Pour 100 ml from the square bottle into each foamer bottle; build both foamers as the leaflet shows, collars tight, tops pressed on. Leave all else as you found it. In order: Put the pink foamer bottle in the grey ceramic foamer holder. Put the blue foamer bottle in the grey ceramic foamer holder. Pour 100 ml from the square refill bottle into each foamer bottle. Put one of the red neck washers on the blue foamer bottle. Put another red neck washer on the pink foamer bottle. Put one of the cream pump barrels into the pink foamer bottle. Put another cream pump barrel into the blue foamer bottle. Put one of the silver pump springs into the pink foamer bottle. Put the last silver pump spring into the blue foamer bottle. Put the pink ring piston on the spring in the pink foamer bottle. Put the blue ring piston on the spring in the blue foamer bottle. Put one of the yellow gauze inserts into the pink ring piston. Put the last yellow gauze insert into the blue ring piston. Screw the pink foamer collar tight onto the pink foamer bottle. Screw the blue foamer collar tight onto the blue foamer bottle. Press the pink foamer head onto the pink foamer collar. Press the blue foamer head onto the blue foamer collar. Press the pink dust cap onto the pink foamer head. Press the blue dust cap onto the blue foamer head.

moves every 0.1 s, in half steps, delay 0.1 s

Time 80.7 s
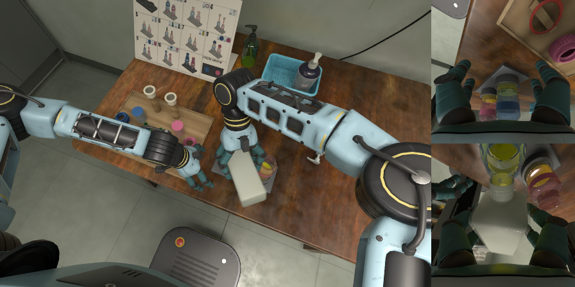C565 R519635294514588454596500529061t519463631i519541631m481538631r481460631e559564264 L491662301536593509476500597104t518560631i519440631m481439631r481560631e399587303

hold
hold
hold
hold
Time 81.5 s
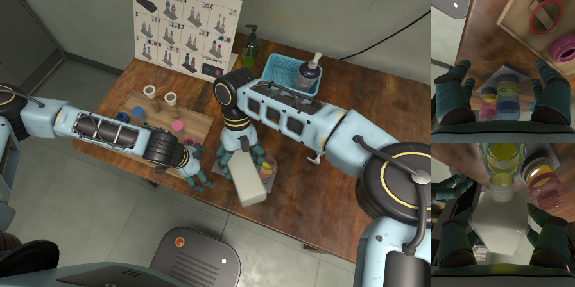C565 R519635294514588454596500529061t519463631i519541631m481538631r481460631e559564264 L491662301536593509476500597104t518560631i519440631m481439631r481560631e399587303

R501498498502500499500 L498498499t500499500i500502500m500501500r500499500
R502494493514500504500 L483496505498494501500t500488500i500512500m500512500r500488500
R505490488527500506500 L460494514497486503500t500488500i500512500
R505488484537500512500 L433490527494476508500t500488500i500512500m500511500r500489500
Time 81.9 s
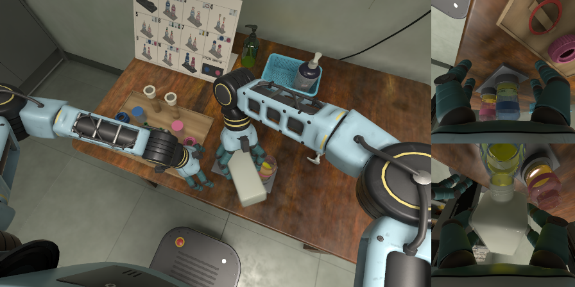C565 R519634294513590458596500529061t519463631i519541631m481538631r481460631e562562262 L489662302536593509474501597092t518554631i519446631m481445631r481555631e396587302

R505486482541502512500 L410488536493470511500t500488500i500512500m500511500r500489500
R505488482541502512500 L394486543489464512500t500488500i500512500m500512500r500489500
R505484482537500512500 L382486546489462512500t500488500i500512500m500511500r500489500
R502466487526500509500e537470464 L377486550488460514500t500495500i500511500m500511500r500489500
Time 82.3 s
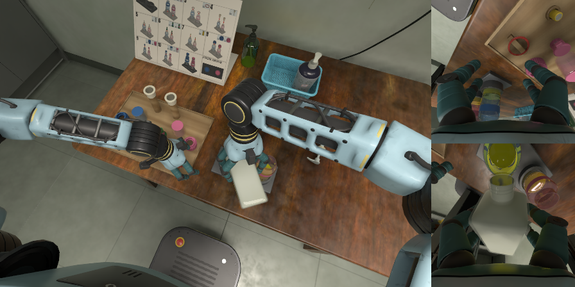C565 R520633292507598481596499529061t519463631i519541631m481538631r481460631e573557254 L474660308529595510457503590063t518539631i519460631m481458631r481542631e384583295

R502444493e519466473 L377486550488460514500t500495500i500505500m500505500r500495500
R502416499 L377486550488458516500t500496500i500505500m500505500r500495500
R506398505500500500500 L377486550490458516500t500498500i500502500
R516396512 L376484552490458516500t500494499i500511498m500511498r500489498
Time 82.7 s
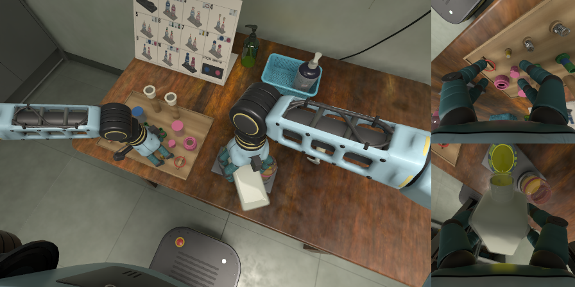C565 R520623291503599489596500529061t519463631i519541631m481538631r481460631e576550250 L453657317519598509437505577048t518532631i519467631m481466631r481534631e373580285

R525408520502500499500 L378484552490458514500t500497499i500505499m500504499r500495499
R532432524510504499500 L378484552488458514500t500499500i500499500m500501500r500499500
R537456526523510499500 L377486550488458514500t500502501m500497501r500503501
R543478531535514498500 L377488550488460516500
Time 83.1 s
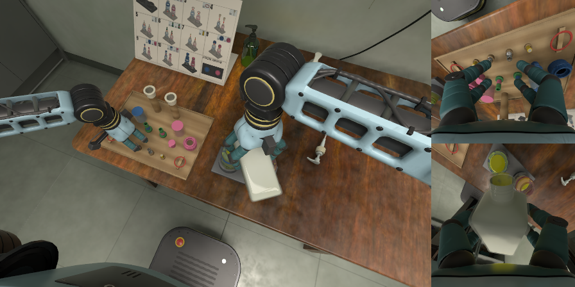C565 R524608295503600493596499528061t519463631i519541631m481538631r481460631e578546246 L432655326510599506419505559042t518530631i519471631m481471631r481529631e367578278

R546492534541516498500e533488458 L383494548490460516500t500501500
R551504539544518499500e533494459 L403514540491466513500
R555512544546518499500 L427536528493476511500
R560522547546518499500 L458552515495486506500
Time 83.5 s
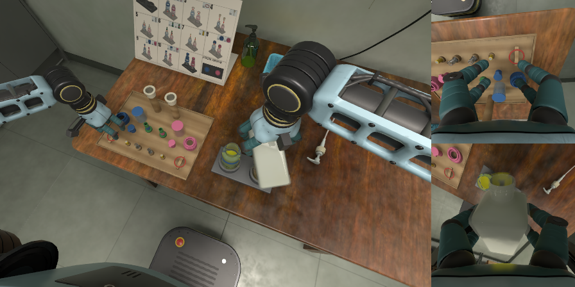C565 R531607302504599516598493517061t519463631i519541631m481538631r481460631e584545239 L412655333502600501408502540045t518531631i519469631m481469631r481531631e366577276

R563526550545518497500 L481552506
R563530550544518499500 L494536502
R563532550543518497500 L498518499502500501500
R563532550546518499500
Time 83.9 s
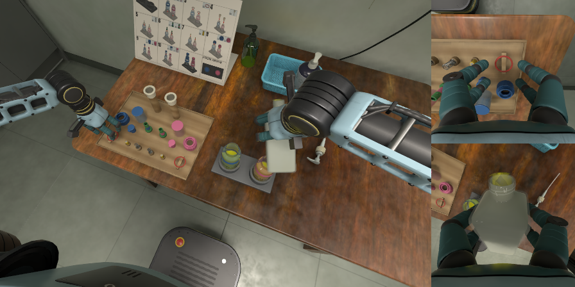C565 R542612312508591540599490504061t519463631i519540631m481538631r481460631e590549234 L408663335501600499407501536046t518531631i519469631m481469631r481531631e367579278

R563532550545518497500e521528485
R564532552546518499500e520538490 L501498498
R562534552545516497500e523558493
R562534552545516497500e525580494
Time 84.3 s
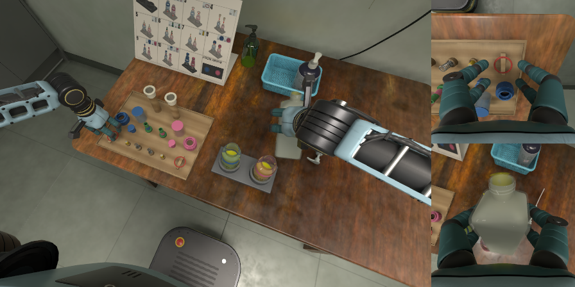C565 R553617322514578561599489491061t519463631i519540631m481538631r481460631e593555232 L408664335500600500407500536046t518531631i519469631m481469631r481531631e367579278

R564534552545518497500e525594492
R564534552546518499500e517600495
R562536552548518498500e512620492 Le502504501
R554540548548518498500e502650485
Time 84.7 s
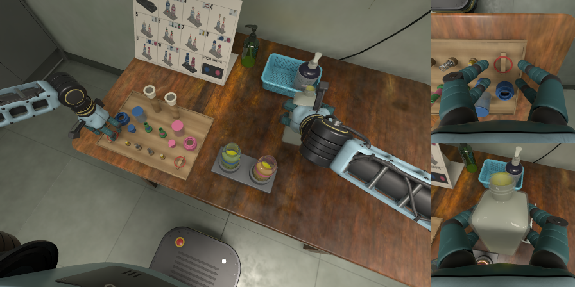C565 R563622332522560577597492479061t519463631i519540631m481538631r481460631e597572231 L408664335500600500407500536046t518531631i519469631m481469631r481531631e367579278

R551546543546518499500e489670476
R548556534539516499500e473662475
R544564526530512497500e463640476
R532574517e461610483
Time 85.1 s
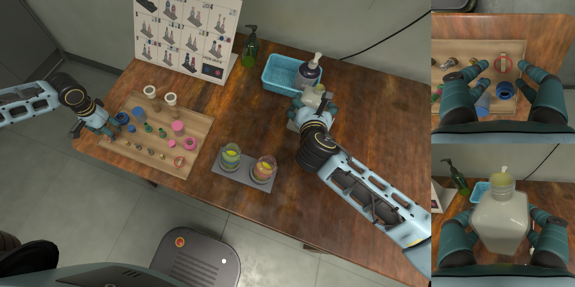C565 R571629341529540587595499468061t519463631i519540631m481538631r481460631e594598227 L408664335500600500407500536046t518531631i519469631m481469631r481531631e367578278

R522580510e462586486
R511576503504502499500e466566491
R504564499e470550492
R501542496e480532496
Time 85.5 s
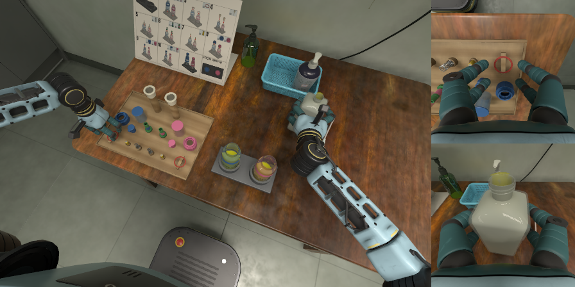C565 R575642343532535588594500466061t519463631i519540631m481538631r481460631e588610225 L408664335500600500407500536046t518531631i519469631m481469631r481531631e367579278

hold
hold
hold
L501498498
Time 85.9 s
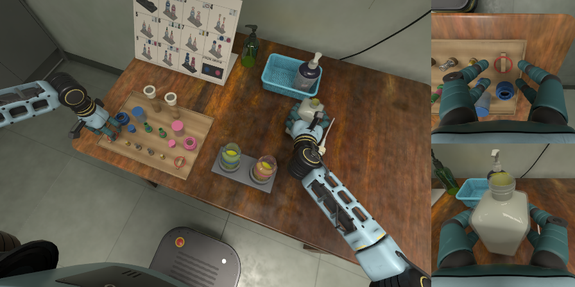C565 R575646343532534588594500466061t519463631i519540631m481538631r481460631e587612225 L408664335500600500407500536046t518531631i519469631m481469631r481531631e367579278

hold
hold
hold
hold
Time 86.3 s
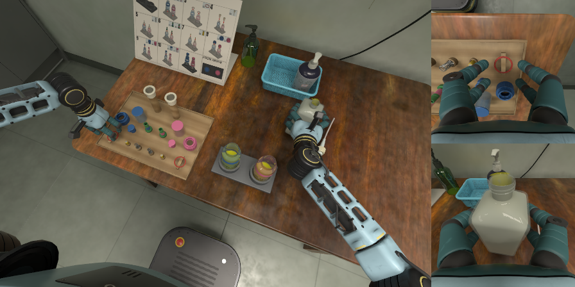C565 R575646343532534588594500466061t519463631i519540631m481538631r481460631e587612225 L409664335500600500407500536046t518531631i519469631m481469631r481531631e367579278

hold
R499510498 L499510498t500499500i500502500m500501500r500499500
R500520500t500517498i500469492m500471492r500530494 L499522498t500497500i500505500m500505499r500495499
R500530500t500512499i500476495m500478495r500523497 L499532498i500503500m500503500r500497500
